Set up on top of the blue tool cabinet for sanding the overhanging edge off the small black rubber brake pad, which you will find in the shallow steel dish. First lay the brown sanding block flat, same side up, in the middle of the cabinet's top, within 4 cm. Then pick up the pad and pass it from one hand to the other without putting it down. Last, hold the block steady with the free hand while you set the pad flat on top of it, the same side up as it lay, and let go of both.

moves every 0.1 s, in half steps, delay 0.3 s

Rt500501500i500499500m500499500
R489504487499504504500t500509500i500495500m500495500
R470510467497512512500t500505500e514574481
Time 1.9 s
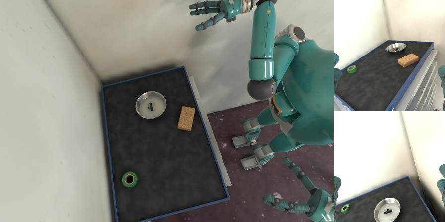C564 R517624398402515488493531595126t500425646i512574647m488574647e573661346 L569659266423512563563526573126t500575645i512426647m488426647e654715223

R453514452496518515500t500504500i500496500m500496500e500624492
R443516443497522520500t500502500i500496500m500496500e488648515
R436516439496522524500t500503500i500496500m500496500e493646527
R428520431497520526500e501636534
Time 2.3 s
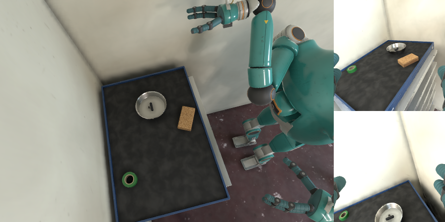C564 R513625394401510494497532595120t500431646i512569647m488569647e575668344 L569659266423512563563526573126t500575645i512426647m488426647e654715223

R424514428500520531500t500503501i500497501m500497501e498616547
R420516428504516532500t500498500i500501500m500501500e483600562
R417514432506512533500t500503501i500497501m500497501e465578573
R414512435509510534500t500513502i500490501m500490501e459554576
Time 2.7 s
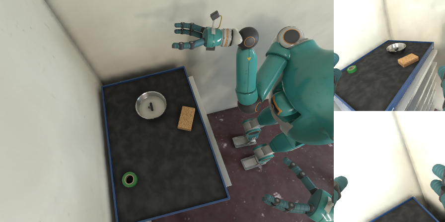C564 R499628380401492511507534594113t500434646i512564647m488564647e573699348 L569658266423512563563526573126t500575645i512426647m488426647e654715223

R413510439513506535500t500522502i500483502m500483502e465530561
R412508441516498533500t500498499i500503499m500503499
R414510443519492530500t500490497i500508498m500508498
R416510450522488527500
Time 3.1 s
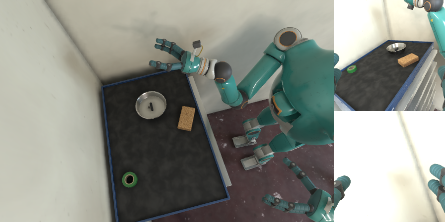C564 R480629365408467519509530595100t500441648i512559648m488559648e567716363 L569659266423512563563526573126t500575645i512426647m488426647e654715223

R420510453522484525500
R425512457524478519500
R432516461525474513500t500499500
R441518467525472507500
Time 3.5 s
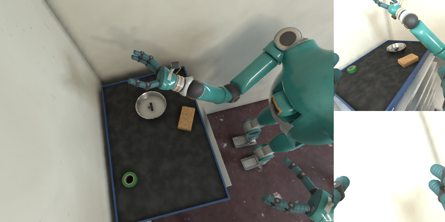C564 R462631352417445507498516599109t500436646i512563647m488563647e560716372 L569659266423512563563526573126t500575645i512426647m488426647e654715223

R448522471522470502500
R458526472521470498500
R467530476523472492500
R478532482522472487500e487488525
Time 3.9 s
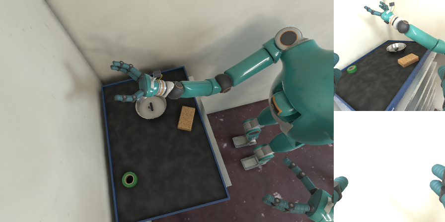C564 R448635342423440481479496598112t500435645i512564647m488564647e551710383 L569659266423512563563526573126t500575645i512426647m488426647e654715223

R488534482521472485500e496498507
R496538484521474483500e501504504
R506538487520474481500
R512540493520476479500
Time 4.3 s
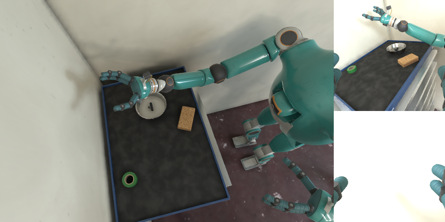C564 R441642337426450455458482589112t500435645i512564647m488564647e545704394 L569659266423512563563526573126t500575645i512426647m488426647e654715223

R519540497523480477500e496506536
R527540499523480477500
R533542501521480475500
R537542502521482475500
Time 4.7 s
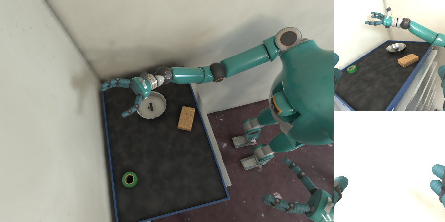C564 R443652334430470436440477576112t500435645i512564647m488564647e545706396 L569659266423512563563526573126t500575645i512426647m488426647e654715223

R543540503523484475500
R548540507523484475500
R552540508523484475500
R555540511525484476500
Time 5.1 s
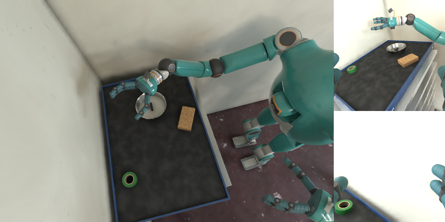C564 R450662334436495424426478564112t500435645i512564647m488564647e544707404 L569659266423512563563526573126t500575645i512426647m488426647e654715223

R558540514525486476500
R563540513525486476500
R567540514527486476500
R568540517527486476500
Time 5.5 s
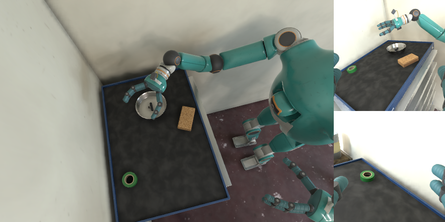C564 R462672336446521419416482551112t500435645i512564647m488564647e544708411 L569659266423512563563526573126t500575645i512426647m488426647e654715223

R571542519527486476500
R573542520529488477500
R577542521531488479500
R579546522531486479500
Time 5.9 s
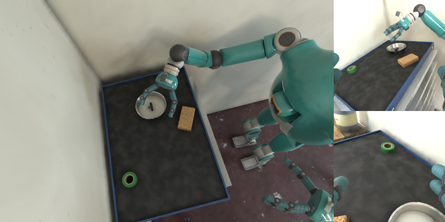C564 R477681340459546421409488540112t500435645i512564647m488564647e544708418 L569659266423512563563526573126t500575645i512426647m488426647e654715223

R579548522529488479500
R572550518526490482500
R558546509520490487500e504502522
R537540502515494492500e503496526
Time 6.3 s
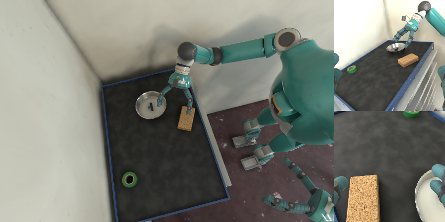C564 R494692345475568431405495530112t500435645i512564647m488564647e545707423 L569659266423512563563526573126t500575645i512426647m488426647e654715223

R519530499507496496500e504500516
R507516498503498497500
R500504500
hold
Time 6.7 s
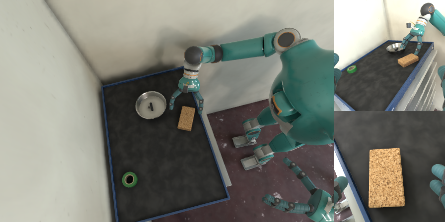C564 R506702347484578440403499525112t500435645i512564647m488564647e546708427 L569658266423512563563526573126t500575645i512426647m488426647e654715223

hold
R498516491t500507500i500494500m500494500 L498502501499500498500t500494500i500506500m500506500
R498532483t500513500i500488500m500488500 L493506502497502497500t500488500i500512500m500512500
R497542481i500488500m500488500 L491508502497502497500t500488500i500512500m500512500
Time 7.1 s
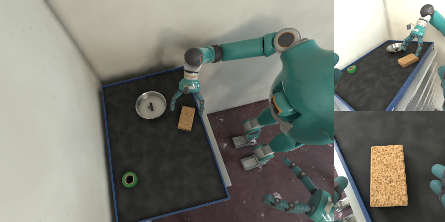C564 R506703347485579440403500525112t500435645i512564647m488564647e546708428 L569659266423512563563526573126t500575645i512426647m488426647e654715223

R496540482t500508500i500488500m500488500 L491508502497502495500t500490500i500511500m500511500
R499534487t500504500i500488500m500488500 L491510502497502495500t500493500i500511500m500511500
R500524494t500504500i500488500m500488500 L489512503495504495500t500495500i500511500m500511500
R500512500t500506500i500488500m500488500 L487512503495504495500t500495500i500511500m500511500
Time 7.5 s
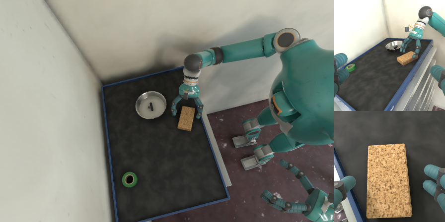C564 R505710344485579440403500525089t500446645i512553647m488553647e547711427 L568660266424515563565526572108t500563646i512438647m488438647e653714222

Rt500508500i500488500m500488500 L486512505496504493500t500494500i500511500m500511500
R500500500t500509500i500490500m500490500 L486514505494504492500t500493500i500511500m500511500
Rt500509500i500495500m500495500 L486514505492504492500t500492500i500511500m500511500
Rt500510500i500496500m500496500 L484516504492504492500t500491500i500512500m500512500
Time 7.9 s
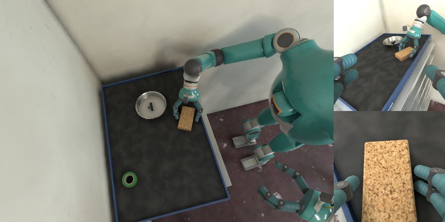C564 R505714343485579440403500525070t500452646i512539647m488539647e549714426 L565663267427520565568525569089t500556646i512451647m488451647e652712221

Rt500504499i500496499m500496499 L482516505494504492500t500491500i500512500m500512500
Rt500509499i500491498m500491498 L482518505494504492500t500491500i500512500m500512500
R500496500t500514498i500486497m500486497 L482518505492504490500t500491500i500513500m500513500
R497476497500502500500t500515498i500488498m500488498 L480518505492504490500t500489500i500513500m500513500
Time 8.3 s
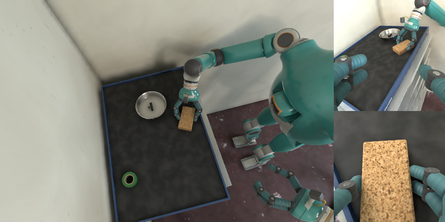C564 R505714343485579440403500525058t500458646i512534647m488534647e549714426 L562666268430528566572524565066t500547646i512464647m488464647e650707220

R491454494500508500500t500517498i500487498m500487498 L482518505491504489500t500488500i500507500m500507500
R477454485500518500500 L482518505491504489500t500487500i500506500m500506500
R465466476500528500500 L482518505492504490500t500487499
R460482472500532500500 L482518505492504490500t500498499i500503499m500503499
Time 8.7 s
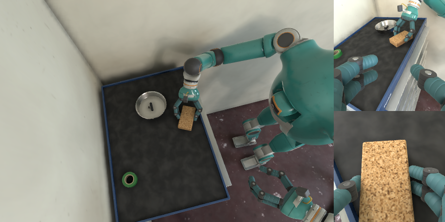C564 R505711342484579440403500526057t500458645i512532646m488532646e548713426 L558670270435537567576522562040t500535646i512478647m488478647e647703218

R458492470500534500500 L482518504492504490500t500494498i500507498m500507498
R460498472500534500500 L482518505492504492500t500495500i500501500m500501500
R460502471501534502500 L482518505492504492500t500496500
R458502470501534502500 L484518504492504490500t500497501
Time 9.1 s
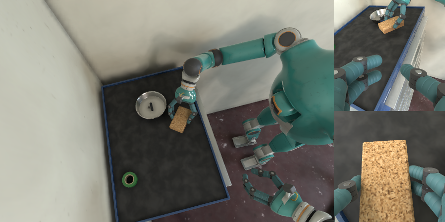C564 R497705337472579445411501546057t500458645i512532647m488532646e544707420 L554675271441546566579520558025t500524645i512483647m488483647e644697217

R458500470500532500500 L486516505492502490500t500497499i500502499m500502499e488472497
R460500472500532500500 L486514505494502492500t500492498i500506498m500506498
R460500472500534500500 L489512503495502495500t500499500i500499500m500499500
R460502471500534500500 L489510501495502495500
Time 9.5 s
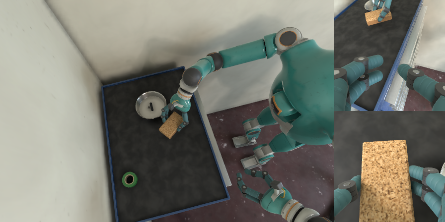C564 R487705331459579454426500567057t500458645i512532647m488532646e543704411 L550679272447554565582517554019t500520645i512484647m488484647e640692216

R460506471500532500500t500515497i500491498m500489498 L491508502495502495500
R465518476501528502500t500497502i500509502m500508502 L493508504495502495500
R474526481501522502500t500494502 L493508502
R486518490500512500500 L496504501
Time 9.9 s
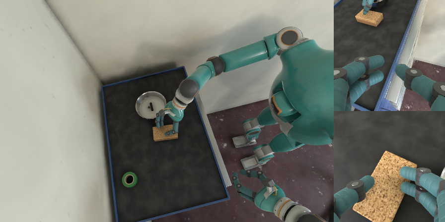C564 R478705325449579466445501583031t500473644i512521645m488521645e542699401 L548682273450560563584515552016t500517645i512484646m488484646e637688216

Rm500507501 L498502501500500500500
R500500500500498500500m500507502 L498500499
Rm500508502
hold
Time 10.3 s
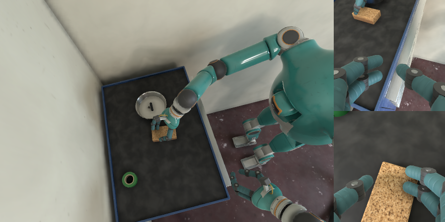C564 R474707321444578473456500590042t500469645i512530647m488526645e543696393 L547683273452561563585514551017t500518645i512483646m488483646e635687216

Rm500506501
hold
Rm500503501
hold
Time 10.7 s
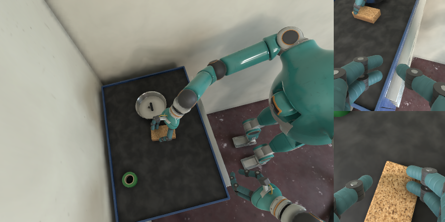C564 R474706321444578473456499590045t500469645i512530647m488531646e543696393 L547683273452562563585514551017t500518645i512483646m488483646e635687216

R499502502500502500500t500495500i500505500m500507501
R505500505500510500500t500487500i500513500m500516500
R512498509501520498500t500479500i500521500m500527499
R520494512501528498500t500478500i500522500m500532497
R522492512500532500500m500523497
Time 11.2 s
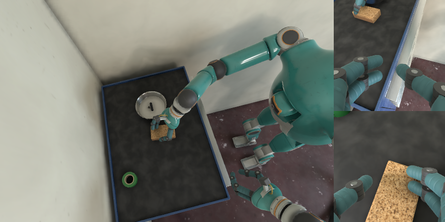C564 R474706321444578473456499590047t500468645i512531647m488533647e543696393 L547683273452562562585514551017t500518645i512483646m488483646e635687216

R520494510500532500500m500504499
R518498509500528500500m500493501
R512500508500520500500
R509502505501514498500m500495501
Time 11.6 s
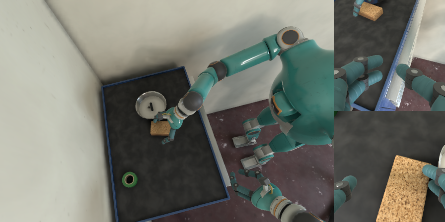C564 R477705324440578484474500597097t500445646i512554647m488565646e543697391 L547683273452562563585514551017t500518645i512483646m488483646e635687216

hold
R502500501500502500500m500498500
Rm500499500
hold
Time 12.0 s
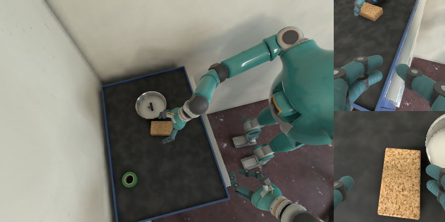C564 R480705326438579494491501600098t500442646i512556647m488559646e544697388 L547683273452562562585514551017t500518645i512483646m488483646e635687216

R501502502500502500500t500503500i500497500m500496500
R511506505499508502500t500512500i500489500m500488500
R520512510501514504500i500489500m500488500
R521524514501516504500t500509500i500489500m500488500
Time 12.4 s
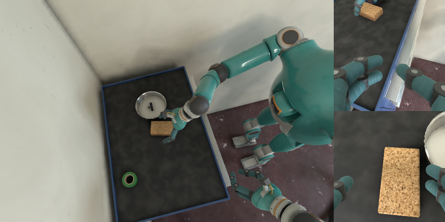C564 R480705326438579495492501600097t500442646i512556647m488557646e544697388 L547683273452562562585514551017t500518645i512483646m488483646e635687216

R518536517501514502500t500505500i500489500m500488500
R508538515t500504500i500488500m500488500e505522514
R500528508500502500500t500505500i500488500m500488500e503514513
R499514504t500507500i500495500m500495500e500508506
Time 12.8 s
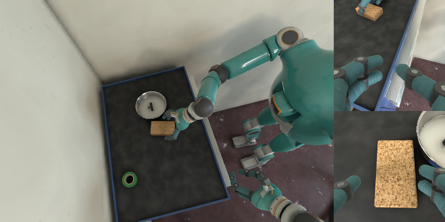C564 R484708328436577500501501600075t500453646i512546647m488546646e545701389 L547683273452562563585514551017t500518645i512483646m488483646e635687216

Rt500511500i500495500m500495500e499504502
R500502500t500503500i500498500m500498500
Rt500508499i500492499m500493499
Rt500513497i500487497m500487497
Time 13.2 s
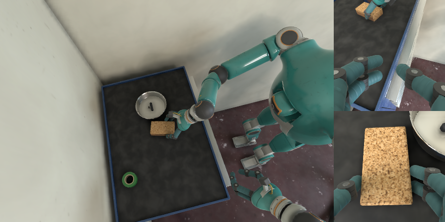C564 R485714330436577502504501600059t500457646i512534647m488534647e546705391 L547683273452562563585514551017t500518645i512483646m488483646e635687216

R498500499t500515497i500487497
R495490496500492500500t500517497i500486497m500486497
R492478492500482500500m500487498
R490478491499474502500
R487486488498468501500
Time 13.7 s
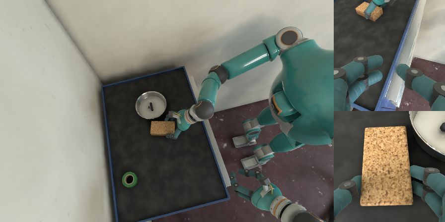C564 R485714330436577502503500600057t500459645i512533647m488533646e546704391 L547683273452562563585514551017t500518645i512483646m488483646e635687216

R484496489498464499500
R485500488498464499500
R487500488500468500500
R488500491500474500500
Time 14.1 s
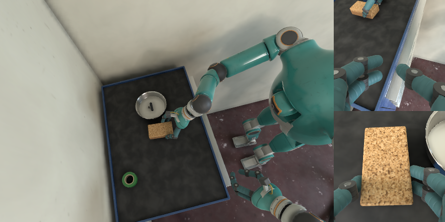C564 R482710328437577488482500598057t500459645i512533647m488533646e544703394 L547683273452562562585514551017t500518645i512483646m488483646e635687216

R491502494498480499500
R495506496498488499500
R499504498499494502500
hold
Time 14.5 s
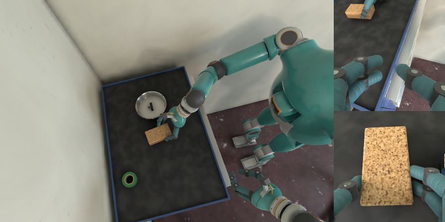C564 R479711325441577475461500592057t500459645i512533647m488533646e544703398 L547683273452562562585514551017t500518645i512483646m488483646e635687216

R500500500
Re496494505
hold
hold
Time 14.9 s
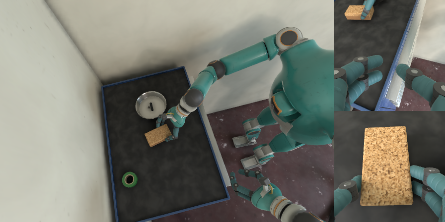C564 R479711324442576472457500590057t500459645i512533647m488533646e544704399 L547683273452562562585514551017t500518645i512483646m488483646e635687216

hold
hold
R500508500
R499518502
R499520504
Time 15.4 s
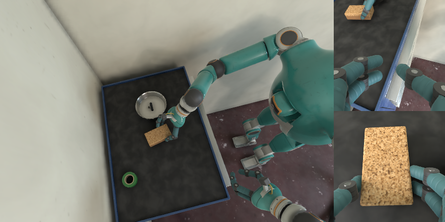C564 R479711325442576472457500590057t500459645i512533647m488533646e543703399 L547683273452562563585514551017t500518645i512483646m488483646e635687216

R499514502
hold
hold
hold
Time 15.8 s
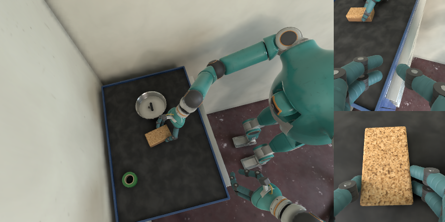C564 R479714325442576472457500590057t500459645i512533647m488533646e544705400 L547683273452562562585514551017t500518645i512483646m488483646e635687216

Rt500508499i500493499m500493499
R499504502499500498500t500501500i500500501m500500501
Rt500499500i500502500m500502500
Rt500498500i500503500m500503500
Rt500497500i500504500m500504500
R499500502t500493500i500510500m500512500
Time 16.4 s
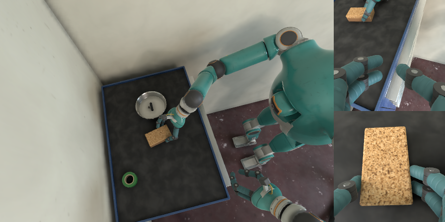C564 R479714325442576471456501590059t500458645i512534647m488533646e544705400 L547683273452562563585514551017t500518645i512483646m488483646e635687216

R503482503t500493500m500514500
R506460508t500497500m500515500
R505438520502500501500t500502500m500505500
R498432537504502501500t500504500m500499500
R484444558506504500500t500503500
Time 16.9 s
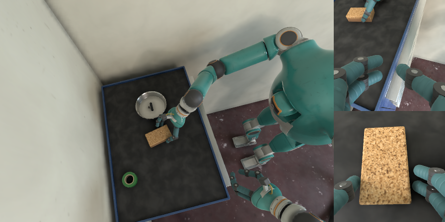C564 R479713325442577472457501590073t500451645i512542647m488542646e544705400 L547683273452562563585514551017t500518645i512483646m488483646e635687216

R472466573508504500500
R464476579510504501500e490474545
R461480581510504501500
R462484579510504501500
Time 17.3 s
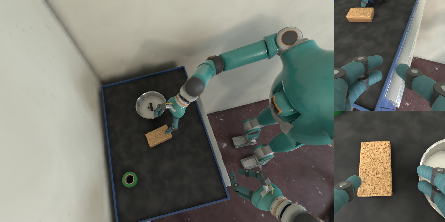C564 R478700333442577475458498591075t500453645i512544647m488546646e541698403 L547683273452561563585514551017t500518645i512483646m488483646e635687216

R463492573508504500500
R467516551506504500500
R472540528
R481542507
